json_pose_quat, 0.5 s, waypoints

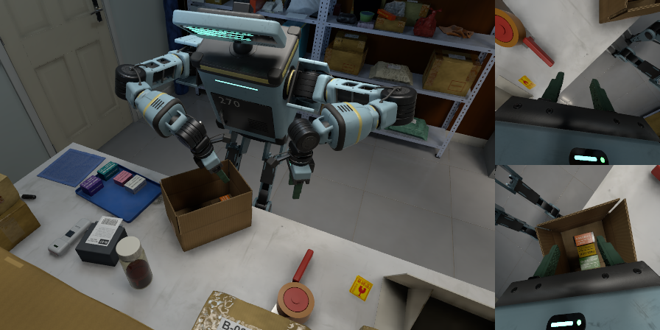R 422 68 980, -31 29 -90, 67 74 1, 70. L 422 325 1011, 0 0 -100, -87 -49 0, 50. Base. Camera 1121 451 1729, -69 -28 -67, -40 92 2
{"right": {"position": [0.422, 0.068, 0.980], "rotation": [0.203, -0.349, -0.911, -0.082], "gripper": 0.070}, "left": {"position": [0.422, 0.325, 1.011], "rotation": [0.001, 0.863, -0.505, 0.000], "gripper": 0.050}, "base": [0.000, 0.000, 0.000]}

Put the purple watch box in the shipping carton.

{"right": {"position": [0.456, -0.090, 0.990], "rotation": [0.144, -0.478, -0.864, -0.056]}, "left": {"position": [0.422, 0.324, 1.011]}}
